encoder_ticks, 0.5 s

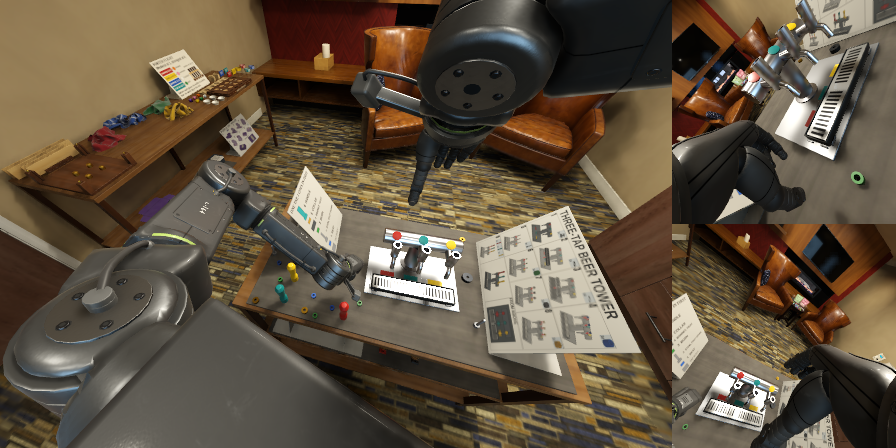R joints 149 9 -111 110 106 -67 94, 408 57 569, 0 0 -100, 100 0 0, 81, tips 13 -10 103, 18 89 104, 3 90 105, -11 90 102, -24 88 86. L joints 71 44 -124 114 8 -57 101, 430 154 123, 1 4 -100, -99 17 0, 25, tips 13 -13 104, 13 -64 105, 5 -37 62, -8 -34 56, -17 -33 50. Torso joints 929. Base. Camera 121 40 774, 56 32 -77, 49 -87 0
3747,2147,783,3303,3255,1288,3120,81,13,-10,103,18,89,104,3,90,105,-11,90,102,-24,88,86,2860,2545,641,3340,2143,1396,3193,25,13,-13,104,13,-64,105,5,-37,62,-8,-34,56,-17,-33,50,929,0,0,2048

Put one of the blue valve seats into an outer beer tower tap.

3745,2147,782,3302,3254,1288,3118,81,13,-10,103,18,89,104,3,90,105,-11,90,102,-24,88,86,2701,2663,652,3352,1905,1533,3156,23,13,-15,105,13,-64,105,5,-36,63,-9,-34,55,-17,-33,50,929,0,0,2048
